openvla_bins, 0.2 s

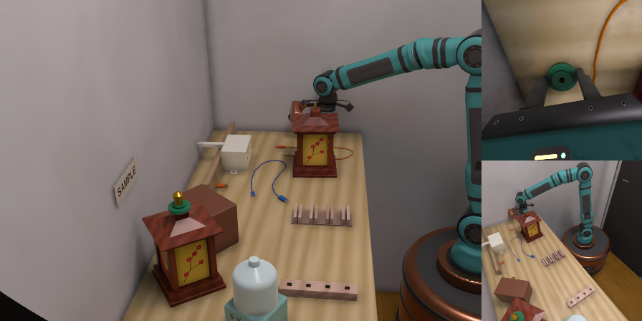R 332 -86 2101, 6 89 46, -2 46 -89, 53. Camera 1723, -5 -89 -46

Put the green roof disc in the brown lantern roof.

126 117 120 128 131 129 99
